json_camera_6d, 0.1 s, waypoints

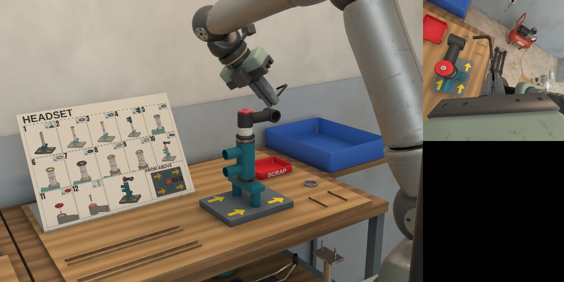R 137 -94 1138, 63 69 35, 68 -26 -69, 4. Camera 581, -3 -95 -30
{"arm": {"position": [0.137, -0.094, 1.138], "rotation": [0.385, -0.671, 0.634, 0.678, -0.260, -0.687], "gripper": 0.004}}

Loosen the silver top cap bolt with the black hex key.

{"arm": {"position": [0.134, -0.096, 1.139], "rotation": [-0.040, -0.678, 0.734, 0.564, -0.621, -0.544], "gripper": 0.000}}
